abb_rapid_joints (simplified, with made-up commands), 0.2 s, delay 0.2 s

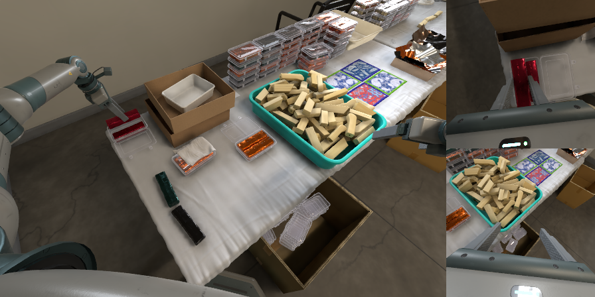R joints 89 72 -96 130 -128 69 69, 594 -379 282, 58 -4 -81, -7 -100 0, 108. L joints 60 55 -65 51 -89 69 -54, 687 592 86, 20 -20 -96, -69 -72 1, 41. Torso joints 775. Base. Head 13 53. Camera 128 17 732, 59 13 -80, 22 -98 0
T_ROB_R: MoveAbsJ [89.4,72.1,-96.1,129.7,-127.9,69.4,69.4], v10, fine, tool0;
T_ROB_R: g_MoveTo 108.3;
T_ROB_L: MoveAbsJ [60.0,55.4,-65.5,51.4,-88.7,69.1,-54.1], v10, fine, tool0;
T_ROB_L: g_MoveTo 41.4;
Set_torso [775.0];
Set_base [0.0,0.0,0.0];
Set_head [12.6,52.8];

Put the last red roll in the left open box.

T_ROB_L: MoveAbsJ [60.2,54.7,-65.6,49.6,-89.1,69.0,-55.2], v40, fine, tool0;
T_ROB_L: g_MoveTo 38.6;
Set_base [0.0,-0.1,0.0];
